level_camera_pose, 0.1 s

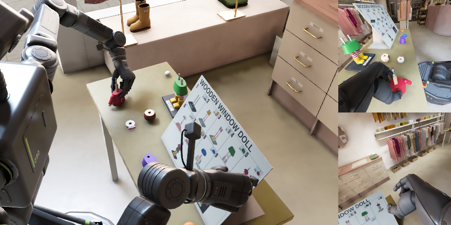R 153 606 433, 30 65 70, 92 0 -39, 24, tips 15 20 124, 15 74 125, 6 43 74, -10 40 66, -21 39 60. L -207 933 1080, -31 87 -38, -77 0 64, 21, tips 15 -21 125, 15 -70 126, 6 -43 75, -10 -40 66, -21 -39 60. Base. Camera 982, 1 70 72, 100 -1 0
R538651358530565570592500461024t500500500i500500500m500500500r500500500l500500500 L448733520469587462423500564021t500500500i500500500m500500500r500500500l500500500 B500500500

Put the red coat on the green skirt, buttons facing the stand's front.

L448733520469587462423500564005t501488497i502512497m500500497r500500497l501500497
